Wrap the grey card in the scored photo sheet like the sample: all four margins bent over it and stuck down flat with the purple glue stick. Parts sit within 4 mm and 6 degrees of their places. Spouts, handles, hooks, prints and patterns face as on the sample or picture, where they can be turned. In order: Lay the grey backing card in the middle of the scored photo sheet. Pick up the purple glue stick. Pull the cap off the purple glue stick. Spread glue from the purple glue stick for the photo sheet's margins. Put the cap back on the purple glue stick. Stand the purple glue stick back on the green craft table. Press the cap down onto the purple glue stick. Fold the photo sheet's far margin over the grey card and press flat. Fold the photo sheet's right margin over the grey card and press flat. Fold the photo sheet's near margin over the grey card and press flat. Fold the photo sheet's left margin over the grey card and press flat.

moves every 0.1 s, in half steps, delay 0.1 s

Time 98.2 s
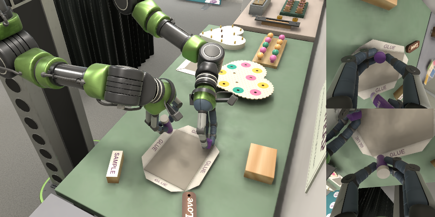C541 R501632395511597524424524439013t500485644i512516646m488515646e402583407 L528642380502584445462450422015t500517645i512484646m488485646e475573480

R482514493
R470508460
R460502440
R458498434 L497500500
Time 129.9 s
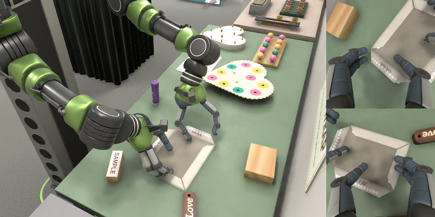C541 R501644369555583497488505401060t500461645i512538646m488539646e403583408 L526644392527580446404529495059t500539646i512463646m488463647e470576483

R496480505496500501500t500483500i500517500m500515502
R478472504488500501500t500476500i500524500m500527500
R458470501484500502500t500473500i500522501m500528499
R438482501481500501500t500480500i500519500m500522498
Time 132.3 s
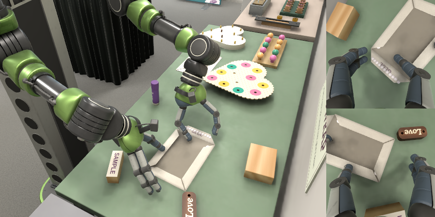C541 R495644363553583482488486402126t500425646i512574646m488573646e399583412 L527644392526580446404528495059t500539646i512463646m488463647e470576483

R502512499t500502501
hold
hold
Rt500504501 Lt500506501
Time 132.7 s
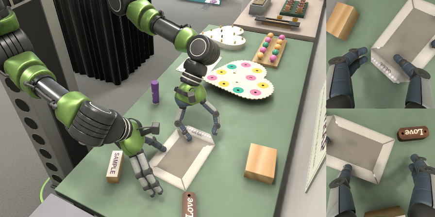C541 R496645362553583484488488401126t500424645i512574646m488573646e400583410 L526644392527580446404529495058t500539646i512463646m488463647e470576483

hold
Rt500505502
hold
Lt500505500
Rt500505502
hold
Rt500506502 Lt500506500
L498502504501500502500
Rt500506503 L498490504500500510500
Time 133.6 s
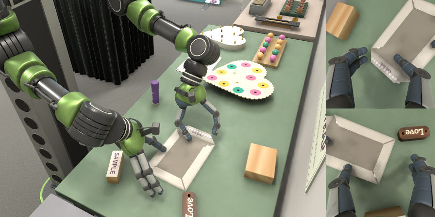C541 R496645362553583484489489401126t500424645i512574646m488573646e401583410 L527644392527580446404529495059t500539645i512463646m488463647e470576483

L496478505500500520500
Rt500507503 L496468508499500528500t500502500
L492472516499500533500t500497500
L483484527498500534500t500495500
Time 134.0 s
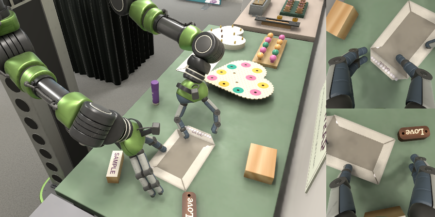C541 R496645362553583485489489401126t500424645i512574646m488573646e401583410 L526640393517582446402517495064t500544646i512463646m488463647e473574483

L478496534498500534500
Rt500507503 L476502535498500531500
L480512527499500526500
Rt500507503 L487528517
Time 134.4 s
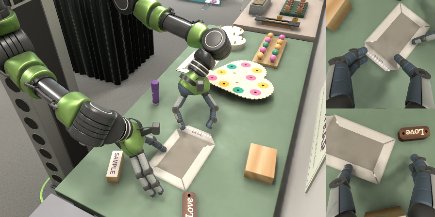C541 R496645362553583485489489401126t500425645i512574646m488573646e401583410 L522640398503584445400500495060t500540646i512463646m488463647e474574484

L495536506
L497530500
L496518495
Rt500508502 L491506492
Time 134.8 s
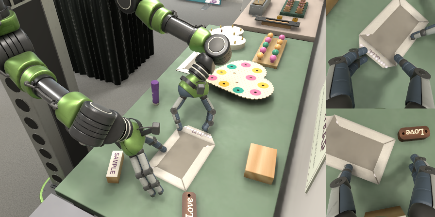C541 R496645362553583485489489401126t500425646i512574646m488573646e401583410 L521644399497583445400493495059t500539646i512463646m488463647e476574483

L490500490m500499500
L490496490
L492490489
Rt500507503 L490484487
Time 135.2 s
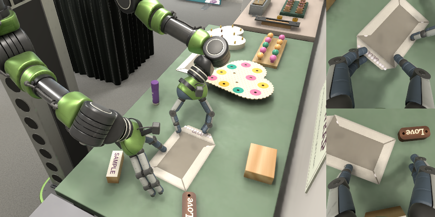C541 R496645362553583484489489401126t500425645i512574646m488573646e400583410 L520645398497584445400493494060t500539646i512463646m488462646e476573483

L488482484
L483486477
L480494470
L477504465
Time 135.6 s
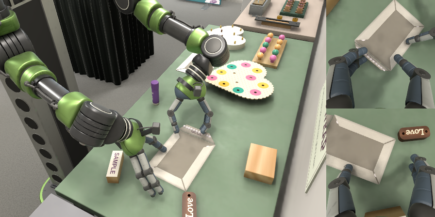C541 R496645362553583484489489401126t500425645i512574646m488573646e400583410 L518642394497584445400493495060t500539646i512463646m488461647e475573481

L478512467m500501500
L484520475
Rt500508503 L489520486
hold
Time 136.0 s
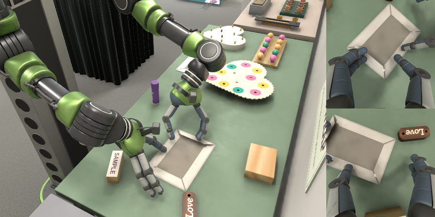C541 R496645362553583484488489401126t500425645i512574646m488573646e400583410 L514644389497584445400493495060t500539646i512463646m488462646e475572478

hold
L496508501
Rt500507503 Lm500501501
hold
Lm500501502
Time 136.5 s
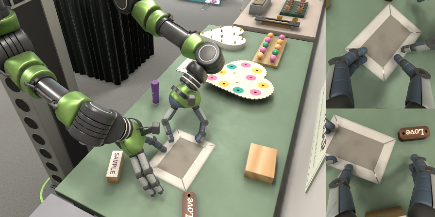C541 R496645362553583484488489401126t500426646i512574646m488573646e401583410 L514645389498583445400494494060t500539646i512463646m488462646e475572478

hold
Rt500506503
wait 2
R497484500496508501500t500506502 L497486502500496503500
R495460496497514500500 L496460505498490501500
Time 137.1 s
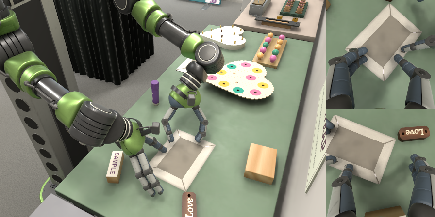C541 R496645362553583484488489401126t500426646i512574646m488573646e401583410 L514644389499584445400495494060t500539646i512463646m488462647e475572479

R487434485499520498500t500504501 L498434521500482500500
R473418470502522496500t500496498 L499418543499476498500m500500499
R456418453504524495500t500494497 L500418570498472497500
R448424439504526495500 L501424586498470497500
